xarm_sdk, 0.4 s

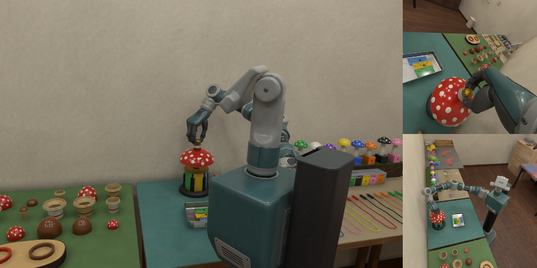R 589 -320 241, 0 0 -100, 7 100 0, 22, tips 15 28 124, 24 64 125, 7 65 125, -10 40 63, -21 39 57. Base. Camera -314 581 653, 67 -68 -29, -70 -71 5
arm.set_servo_cartesian([589.4, -319.5, 240.9, 179.8, 0.0, 175.9])
arm.set_gripper_position(195)
arm.move_thumb(14.6, 27.6, 123.7)
arm.move_index(24.0, 64.2, 125.3)
arm.move_middle(6.7, 65.2, 125.2)
arm.move_ring(-9.7, 39.8, 62.8)
arm.move_little(-20.6, 38.9, 57.1)
base.move(0.0, 0.0, 0.0)

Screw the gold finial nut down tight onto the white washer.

arm.set_servo_cartesian([588.5, -320.8, 242.4, 179.9, 0.2, 136.2])
arm.set_gripper_position(63)
arm.move_thumb(16.8, 44.7, 118.7)
arm.move_index(22.1, 54.5, 122.3)
arm.move_middle(5.5, 55.3, 121.1)
arm.move_ring(-9.6, 39.8, 57.9)
arm.move_little(-20.6, 39.7, 53.1)
base.move(0.0, -0.1, 0.0)
